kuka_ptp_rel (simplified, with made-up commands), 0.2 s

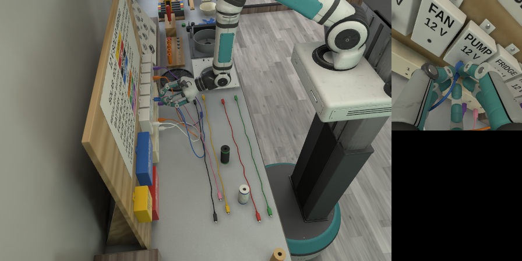R joints 19 56 120 -19 -66 109, 660 -120 246, 94 0 -34, -10 -95 -29, 19, tips 0 -16 147, 17 -5 147, 10 15 147, -11 15 147, -17 -5 147. Torso joints 922. Base. Camera 561 767 1059, -1 -65 -76, -100 8 -5

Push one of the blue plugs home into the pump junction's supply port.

PTP_REL {A1 -0.02, A2 0.43, A3 -0.23, A4 0.05, A5 -0.20, A6 -0.07}
GRIP(11.1)
SET_thumb({thumb_x 0.0, thumb_y -0.5, thumb_z -0.9})
SET_index({index_x -0.1, index_y 0.0, index_z -0.8})
SET_middle({middle_x 0.3, middle_y 0.0, middle_z -0.8})
SET_ring({ring_x -0.7, ring_y 0.5, ring_z -0.9})
SET_little({little_x -0.5, little_y 0.0, little_z -0.6})
